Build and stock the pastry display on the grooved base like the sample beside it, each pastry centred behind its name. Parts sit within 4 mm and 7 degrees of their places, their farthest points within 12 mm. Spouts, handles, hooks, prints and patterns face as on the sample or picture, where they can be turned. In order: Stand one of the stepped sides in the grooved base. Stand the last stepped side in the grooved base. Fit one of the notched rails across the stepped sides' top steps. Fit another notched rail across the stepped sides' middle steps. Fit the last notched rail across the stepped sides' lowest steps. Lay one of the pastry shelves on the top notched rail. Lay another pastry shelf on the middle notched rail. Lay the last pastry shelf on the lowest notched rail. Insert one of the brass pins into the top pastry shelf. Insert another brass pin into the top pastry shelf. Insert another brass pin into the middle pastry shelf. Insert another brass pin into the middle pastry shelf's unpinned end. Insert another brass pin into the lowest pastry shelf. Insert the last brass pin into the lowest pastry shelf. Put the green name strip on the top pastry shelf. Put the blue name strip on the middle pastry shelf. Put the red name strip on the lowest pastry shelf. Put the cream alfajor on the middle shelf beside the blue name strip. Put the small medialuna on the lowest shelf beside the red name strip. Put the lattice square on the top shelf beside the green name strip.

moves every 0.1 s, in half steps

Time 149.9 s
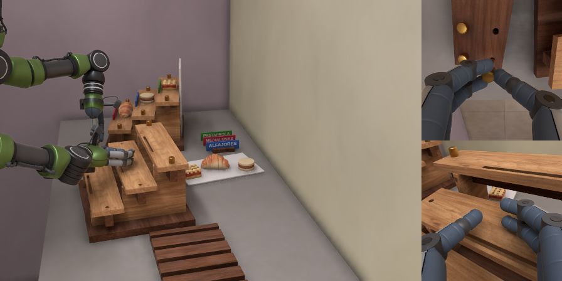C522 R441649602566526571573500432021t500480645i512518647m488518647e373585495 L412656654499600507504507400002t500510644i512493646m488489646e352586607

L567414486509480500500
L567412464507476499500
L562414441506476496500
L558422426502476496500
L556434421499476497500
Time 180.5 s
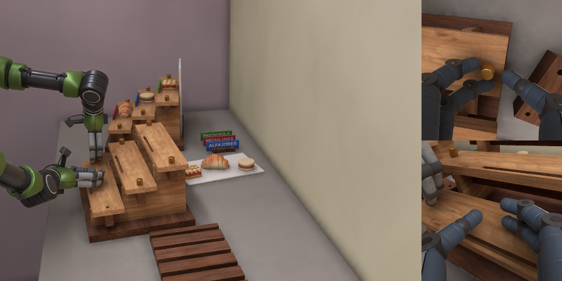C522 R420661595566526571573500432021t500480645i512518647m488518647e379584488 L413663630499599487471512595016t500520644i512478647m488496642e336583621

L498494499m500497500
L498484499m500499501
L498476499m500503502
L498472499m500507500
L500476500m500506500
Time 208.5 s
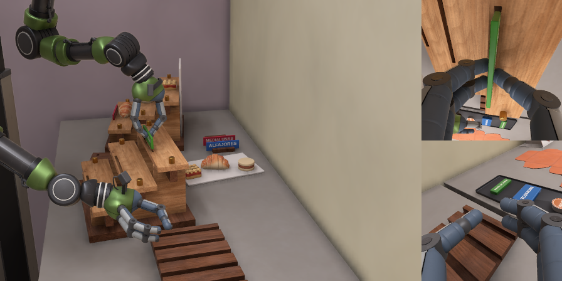C522 R473653507577526442440500420021t500480645i512518647m488519647e354584538 L458633603498597474596509526000t500508645i512491646m488491647e371581661

L498508499
L500510500
L500508500498500499500
L498504504
L496502507500500500500
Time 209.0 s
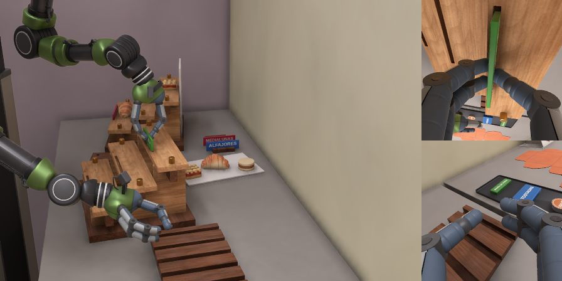C522 R473653507577526442440500420021t500480645i512518647m488519647e354584538 L458635603499596472596509526000t500508645i512491646m488491647e369580661

L496500507502500501500
L497500505
L499502502506500501500
L500502500508500502500
L501504498510500503500
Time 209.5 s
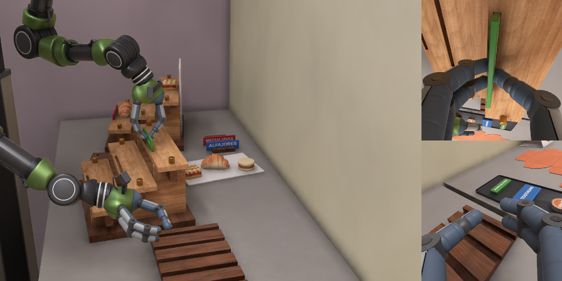C522 R473653507577526442440500420021t500480645i512518647m488519647e354584538 L457635604498597475596509526000t500508645i512491646m488491647e370580661

hold
L500504500505500503500
hold
Lt500482491m500519490
hold
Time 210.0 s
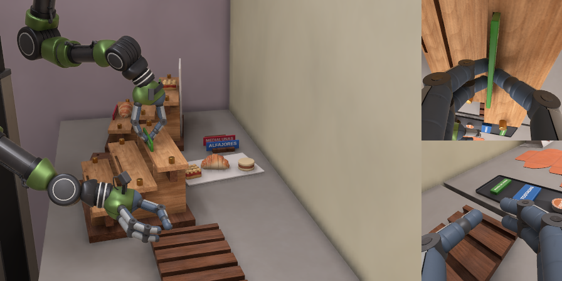C522 R473653507577526442440500420021t500480645i512518647m488519647e354584538 L458636604496597478596509526000t500508645i512491646m488491647e372581661

L497498501
hold
L498502499
L498506499
L498510499
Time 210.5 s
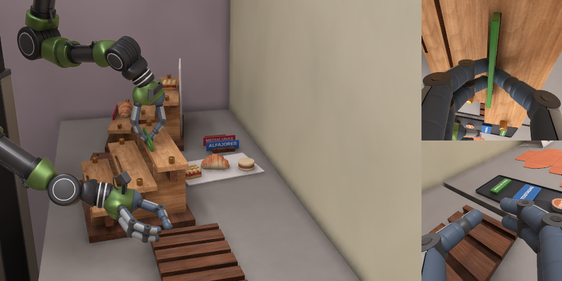C522 R473653507577526442440500420021t500480645i512518647m488519647e354584538 L457636604496598478596509526000t500508645i512491646m488491647e372581661

L498512499
hold
L500506500
L499504502
L499502502
L500500500
hold
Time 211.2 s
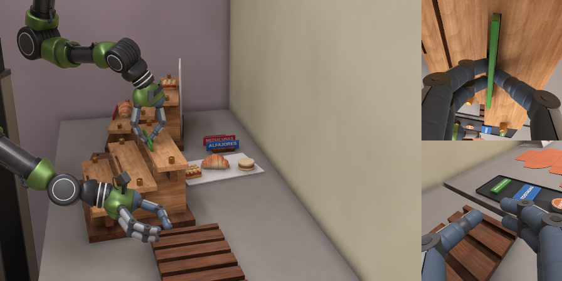C522 R473653507577526442440501420021t500480645i512518647m488519647e354584538 L457637604497597478596509526000t500508645i512491646m488491646e372581661

hold
hold
L497500501t500486494i500513494m500515493
Lt500495498i500505498m500505498
Lt500501500i500499500m500499500
Lt500502500i500498500m500498500
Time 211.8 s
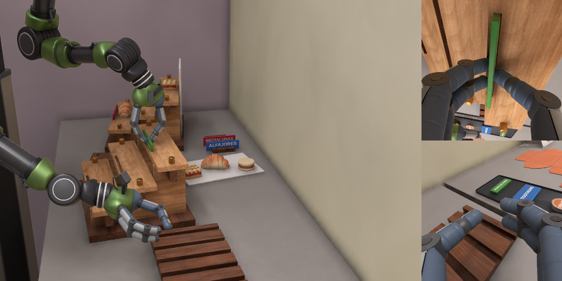C522 R473653507577526442440500420021t500480645i512518647m488519647e354584538 L457637604496597478596509526003t500510645i512490647m488490647e372581661

Lt500503500i500497500m500497500
Lt500504500i500496500m500496500
Lt500508500i500494500m500493500
hold
Lt500504500
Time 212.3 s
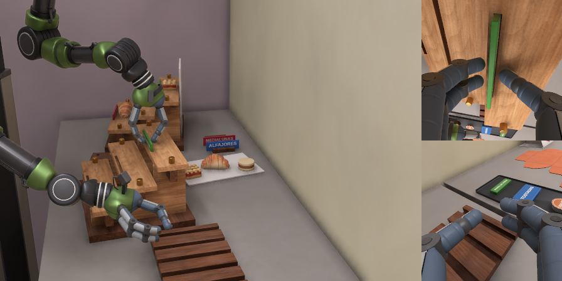C522 R473653507577526442440500420021t500480645i512518647m488519647e354584538 L457637604496598478596510526018t500518645i512483647m488483647e372581661

hold
L500500500i500499500
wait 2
L500484504t500503500i500498500m500498500
L502468510501500498500t500504500
L513446524501494498500t500503500i500498500
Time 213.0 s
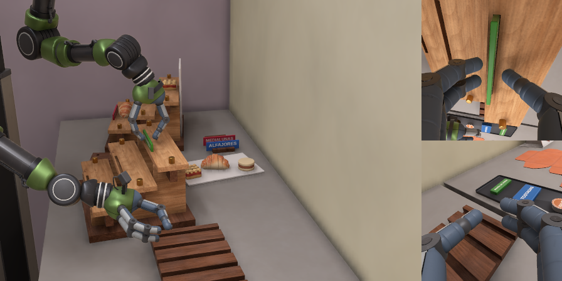C522 R473653507577526442440500420021t500480645i512518647m488519647e354584538 L458634605497598478596509526023t500521645i512481647m488481647e372581661

L525438539501486498500t500501500
L545448558503472499500
L560470574505462498500
L571496583508456497500
L571514588508454497500
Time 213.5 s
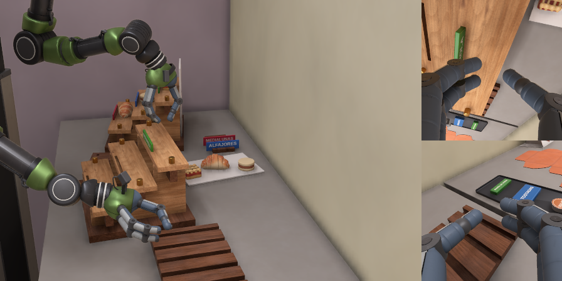C522 R473653507578526442440501420021t500480645i512518647m488519647e354584538 L467627616502598480589507545025t500522645i512480647m488480647e372583653

L570528590506454496500
L566536592506452496500
L561544594505452498500
L558548595505452498500
L555552598505454498500
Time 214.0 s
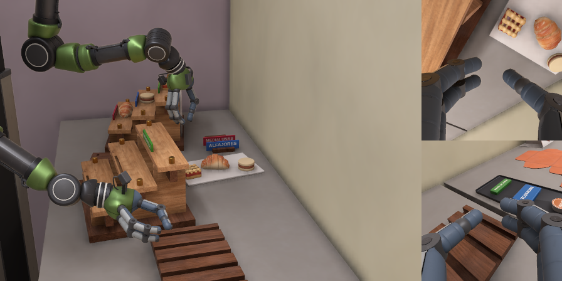C522 R473653507577526442440500420021t500480645i512518647m488519647e354584538 L483635638510599486566504575025t500522645i512480647m488480647e379585644

L552554599506454496500
L548556601506452496500
L548554601504452497500
L547554605504452497500
L546552607504452497500
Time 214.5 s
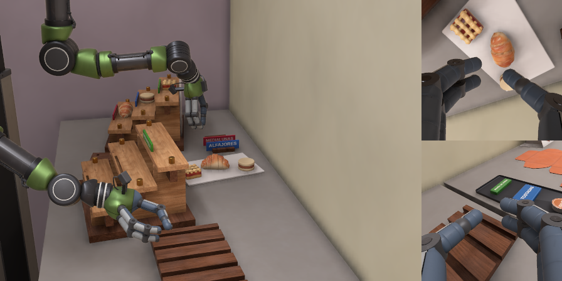C522 R473653507577526442440500420021t500480645i512518647m488519647e354584538 L494647660515599493536502593025t500522645i512480647m488480647e392588640

L545552609504452497500
L544552610502452496500
L543552612502454496500
L543550612502454496500
L542548614502454496500
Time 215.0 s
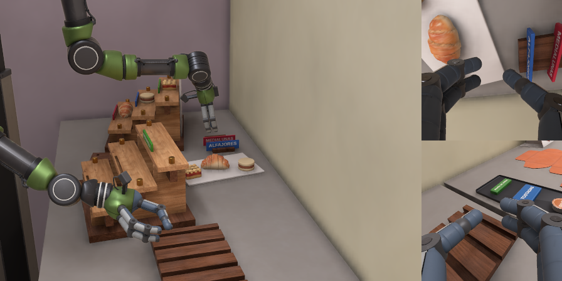C522 R473653507577526442440500420021t500480645i512518647m488519647e354584538 L504659684518598499502501600025t500522645i512480647m488480647e409587643

L540548611502454496500
L534558594502462496500
L529570572502470496500
L522570542
L515562519
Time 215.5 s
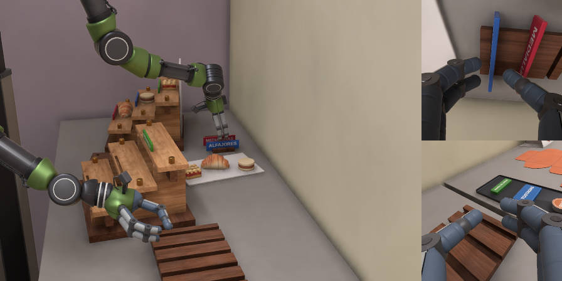C522 R473653507577526442440500420021t500480645i512518647m488519647e353584538 L511672701520598504479500598025t500522645i512480647m488480647e429583652

L509550504
L504540500
L503524499
hold
hold
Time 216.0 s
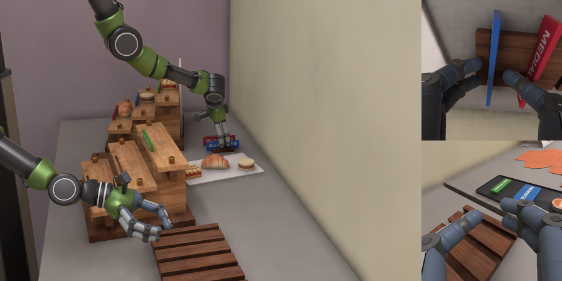C522 R473653507577526442440500420021t500480645i512518647m488519647e353584538 L512679701520598504479500598025t500522645i512480647m488480647e436580655

hold
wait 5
L496500498500498500500t500495500i500506500m500506500
hold
L496500498t500495500i500506500m500506500
Lt500495500i500506500m500506500
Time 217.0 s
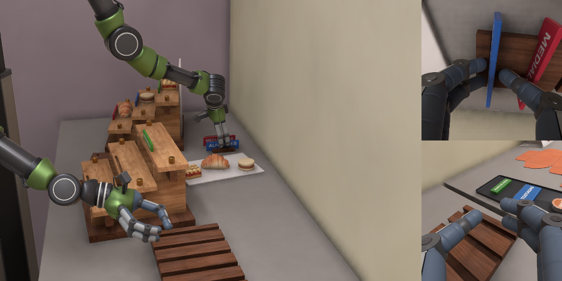C522 R473653507577526442440500420021t500480645i512518647m488519647e353584538 L512679701520598504478500598013t500516645i512486647m488486647e436580655

Lt500495500i500506500m500506500
Lt500495500i500506499m500506499
Lt500495500i500506499m500506499
Lt500498500i500505500m500506500
Lt500493497i500506498m500506498
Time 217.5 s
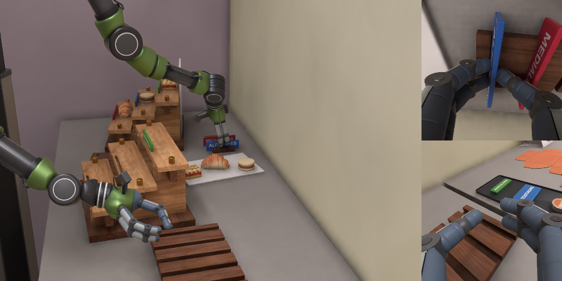C522 R473653507577526442440500420021t500480645i512518647m488519647e353584538 L512679701520598504478500598003t500512646i512492647m488492648e436580655

Lt500485492i500511494m500512494
Lt500478488i500516491m500516491
L498496499t500480489
L498484499t500480489i500517492m500517491
L498470499
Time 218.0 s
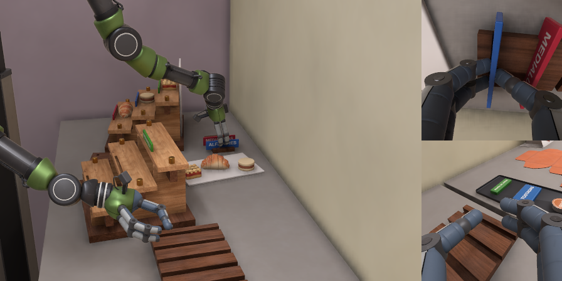C522 R473653507577526442440500420021t500480645i512518647m488519647e353584538 L512678701520598504478500598000t500510644i512493646m488493647e435580654

L497454496t500481490
L495442488500504500500
L487438463502512501500
L480434437502524501500
L466432414504532502500
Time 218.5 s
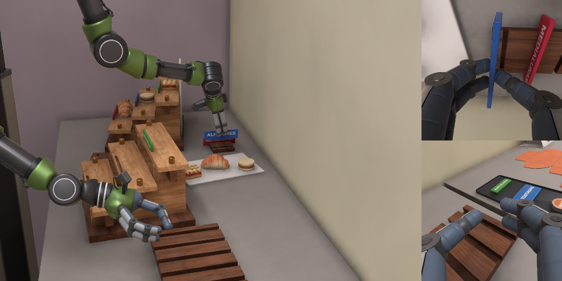C522 R473653507577526442440500420021t500480645i512518647m488519647e353584538 L510666694520598503486499599000t500510644i512493646m488493646e425584650

L455428405504536502500
L449426399504538500500
L447424399504538500500
L448424401504540502500
L450422402504540502500
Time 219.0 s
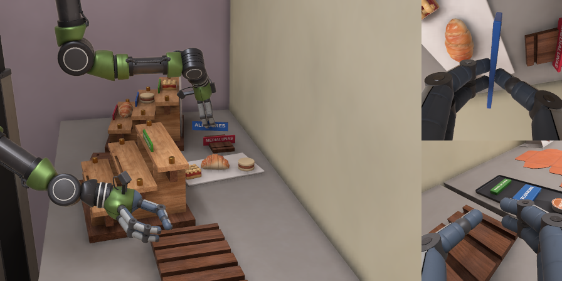C522 R473653507577526442440500420021t500480645i512518647m488519647e353584538 L500651673520598502514495599000t500510644i512493646m488493646e403588641

L449422404502540501500
L447424403502540501500
L445426402502540501500
L443428403502540501500
L438432403500540500500
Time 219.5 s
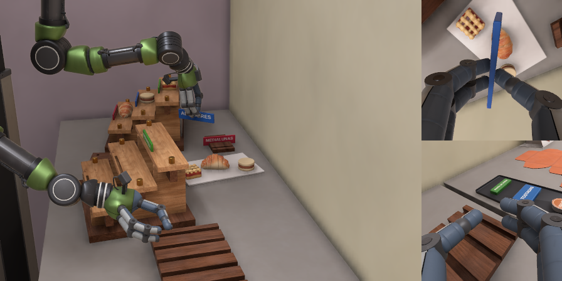C522 R473653507577526442440500420021t500480645i512518647m488519647e354584538 L489635652519598498542493590000t500510644i512493646m488493646e386587641

L433436405498538499500
L426440406496538500500
L421446406496538500500
L416452408495538502500
L413458409493538501500
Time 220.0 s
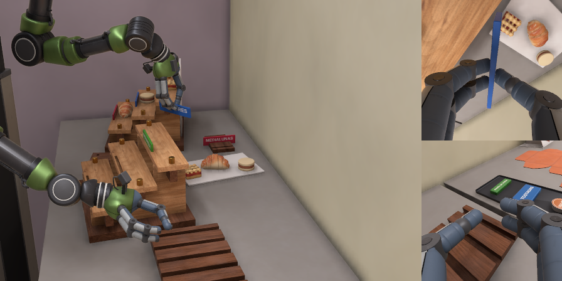C522 R473653507577526442440500420021t500480645i512518647m488519647e354584538 L472622632518598492566494575000t500510644i512493646m488493646e371583650

L410468411490536502500
L405476411489538504500
L403490412488538505500
L402504414488540507500
L405526416489540508500
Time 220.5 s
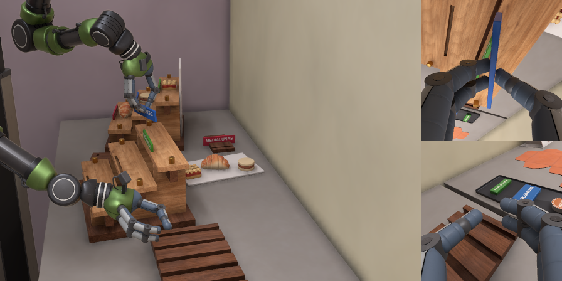C522 R473653507578526442440500420021t500480645i512518647m488519647e354584538 L452619614511597481584501554000t500510644i512493646m488493646e366577668

L411548419493540510500
L423572425495536511500
L437592434497534510500
L458600449499526506500
L475598461500520504500
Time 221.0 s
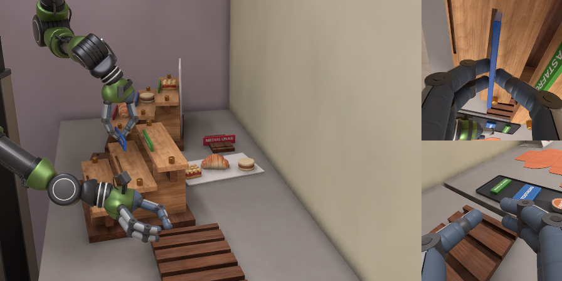C522 R473653507577526442440500420021t500480645i512518647m488519647e354584538 L438635600500597478595507532000t500510644i512493646m488493646e376576680

L489578477501512503500
L495558488
L497532496t500482491i500518491m500518491
hold
hold
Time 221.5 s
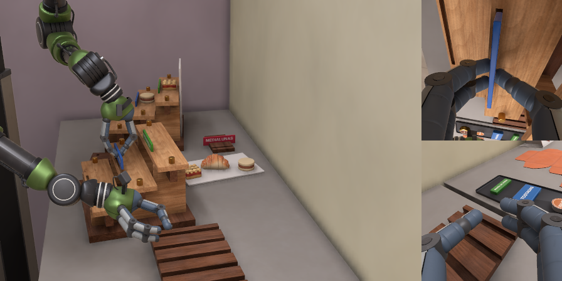C522 R473653507577526442440500420021t500480645i512518647m488519647e354584538 L437645597499597478596508528000t500510644i512493646m488493646e379577679

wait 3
L500500500
hold
hold
L500502500497500501500
L498502499494502499500
L499504497494502499500
L499504497492502498500
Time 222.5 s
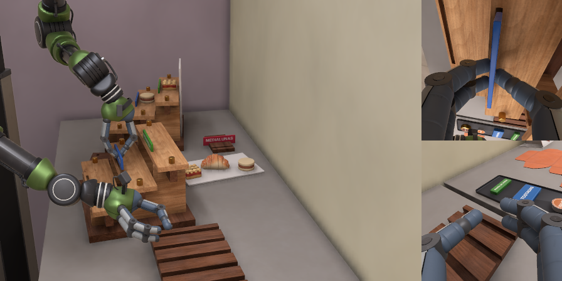C522 R473653507577526442440500420021t500480645i512518647m488519647e354584538 L437645597499597475596508527000t500510644i512493646m488493646e378577679

L498506499
L500508500
L500508500498500499500
L500506500
L499504502
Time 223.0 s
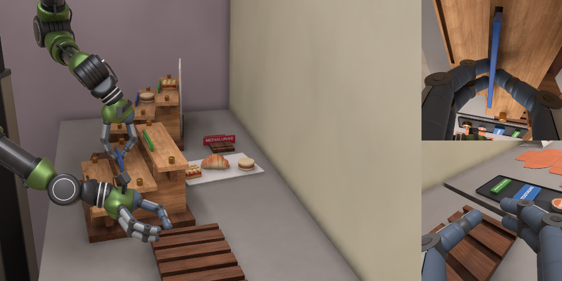C522 R473653507577526442440500420021t500480645i512518647m488519647e354584538 L437647597499596473596509527000t500510644i512493646m488493646e377576680

L497502505
L496502507502500501500
hold
L498502504505500503500
L500502500508500502500
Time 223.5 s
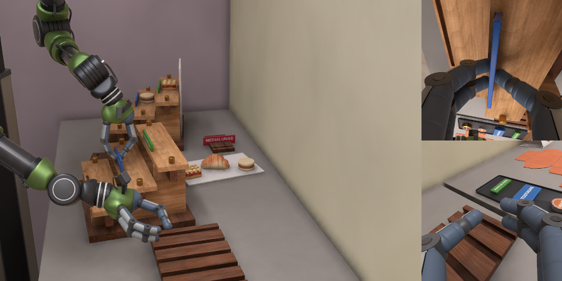C522 R473653507577526442440500420021t500480645i512518647m488519647e354584538 L437648598498596474596509527000t500510644i512493646m488493646e377576680

L501504498510500503500
L499504497508500502500
hold
hold
hold
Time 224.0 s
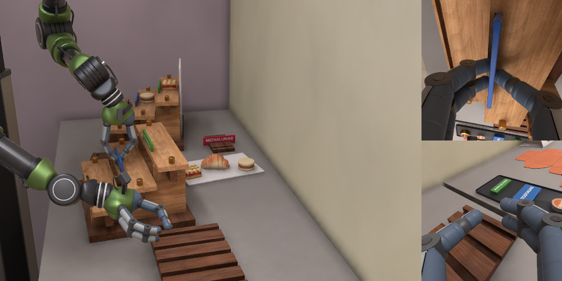C522 R473653507577526442440500420021t500480645i512518647m488519647e354584538 L437648598497598478596509527000t500510644i512493646m488493646e379577678

L500504500
L500510500502500501500
L500514500t500483492m500519490
L499512497
L498508499
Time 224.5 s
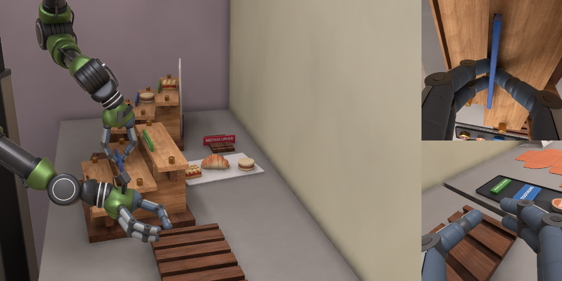C522 R473653507578526442440500420021t500480645i512518647m488519647e354584538 L437650597497598479596509527000t500510644i512493646m488493646e379578678

hold
L500504500
L500502500
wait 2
Lt500487494i500514493m500514493
Lt500495498i500505498m500505498
Lt500501500i500499500m500499500
Lt500502500i500498500m500498500
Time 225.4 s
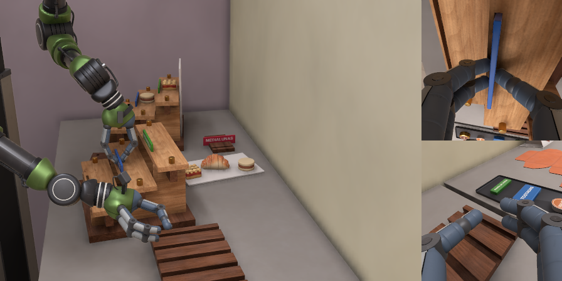C522 R473653507578526442440500420021t500480645i512518647m488519647e354584538 L437650597497598479596509527003t500511645i512491647m488491647e380578677

Lt500503500i500497500m500497500
Lt500504500i500496500m500496500
Lt500508501i500491500m500491500
Lt500506501
hold
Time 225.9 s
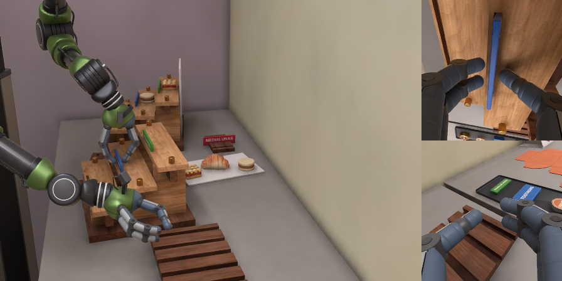C522 R473653507577526442440500420021t500480645i512518647m488519647e354584538 L437650597497598479596509527018t500518645i512483646m488483647e380578677

Lt500503501i500498500
Lt500503501
Lt500503501
Lt500503501
Lt500504501
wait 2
L500484504t500505500i500498500m500499500
L500466509
L502438519499496502500t500501500m500499500
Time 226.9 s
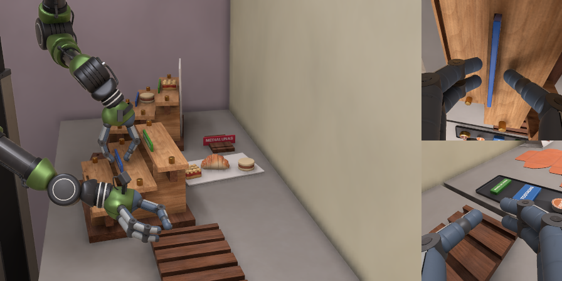C522 R473653507577526442440500420021t500480645i512518647m488519647e354584538 L437648598497598479596509527026t500523646i512480647m488481647e379578678

L503420530498490504500t500498500
L513408551498478504500
L523408571501468503500
L542420587504460500500
L556436594506456496500
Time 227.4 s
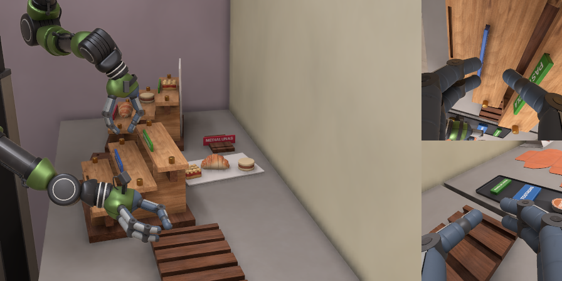C522 R473653507578526442440500420021t500480645i512518647m488519647e354584538 L441630609499598478590511543025t500522646i512480647m488480647e367574677

L572460595510454494500
L581480595511452492500
L589500595512452493500
L596514596512454493500
L598526595513454495500
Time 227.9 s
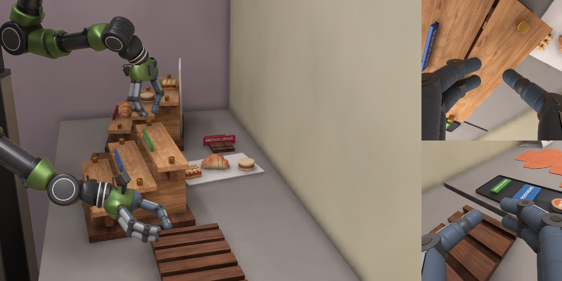C522 R473653507577526442440501420021t500480645i512518647m488519647e354584538 L458626630509599486570504571025t500522646i512480647m488480647e361578657

L598536597512456495500
L593542597511458496500
L590544599509458495500
L584548601506460496500
L580550606506460496500
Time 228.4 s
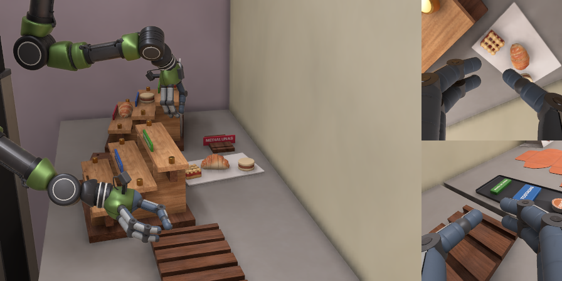C522 R473653507577526442440500420021t500480645i512518647m488519647e353584538 L477634650514599496545497589025t500522646i512480647m488480647e376585643

L572554608504460497500
L567556608504460497500
L565560609502460496500
L565562609502460496500
L565562609500460496500
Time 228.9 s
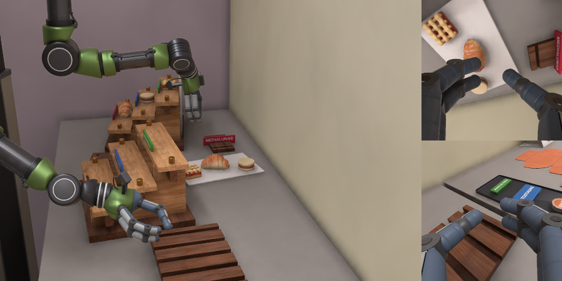C522 R473653507577526442440500420021t500480645i512518647m488519647e354584538 L492646673516599501517496598025t500522646i512480647m488480647e395588640

L565562609500462496500
L563560609500464496500
L560558609500464496500
L549554615498466495500
L534552617496470494500
